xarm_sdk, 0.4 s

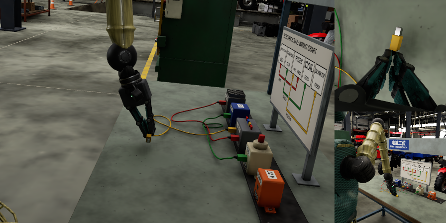R 630 -199 54, 37 -17 -92, -83 38 -40, 7. Camera 283 -1232 477, 34 88 -32, 94 -33 9
arm.set_servo_cartesian([630.3, -198.7, 54.1, -156.2, 0.0, -114.6])
arm.set_gripper_position(51)

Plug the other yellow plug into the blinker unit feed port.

arm.set_servo_cartesian([633.2, -226.4, 70.3, -165.1, -0.8, -103.2])
arm.set_gripper_position(0)
